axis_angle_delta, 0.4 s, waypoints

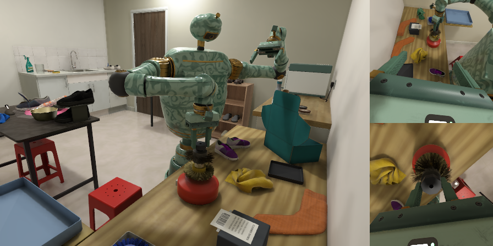R 453 -247 209, 0 0 -100, -17 -99 0, 44. L 313 201 505, 30 -74 -60, -94 -32 -8, 110. Base. Camera 1029 -669 527, -81 49 -32, 51 86 3

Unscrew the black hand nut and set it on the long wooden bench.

right position: -0.1 -0.1 0.1; rotation: 0.00 0.01 1.00 51.0; gripper: 3.8
left position: 0.0 0.0 0.0
base: 0.0 0.0 0.0
